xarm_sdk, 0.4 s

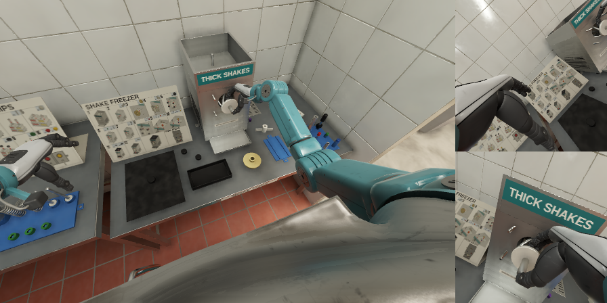R 632 -243 996, 23 37 -90, 97 -4 23, 54, tips 15 12 124, 24 82 126, 6 81 125. L 448 280 1100, 31 -5 -95, -94 16 -31, 96, tips 15 12 123, 21 -106 124, 4 -106 125. Base. Camera 100 -25 1476, 53 -20 -82, -35 -94 0
right.set_servo_cartesian([631.7, -243.0, 996.0, 165.5, -21.8, 93.2])
right.set_gripper_position(479)
right.move_thumb(14.6, 12.4, 124.2)
right.move_index(24.0, 81.6, 125.7)
right.move_middle(6.5, 81.3, 125.3)
left.set_servo_cartesian([448.2, 279.6, 1099.6, -161.9, 0.0, -99.6])
left.set_gripper_position(850)
left.move_thumb(15.2, 12.0, 123.1)
left.move_index(21.2, -105.7, 124.2)
left.move_middle(4.1, -106.2, 125.3)
base.move(0.0, 0.0, 0.0)

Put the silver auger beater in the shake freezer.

right.set_servo_cartesian([629.4, -245.5, 1001.5, 165.6, -21.8, 93.2])
right.set_gripper_position(474)
right.move_thumb(15.5, 12.6, 124.3)
right.move_index(23.9, 81.3, 125.7)
right.move_middle(6.4, 81.0, 125.3)
left.set_servo_cartesian([448.1, 279.5, 1099.7, -161.9, 0.0, -99.6])
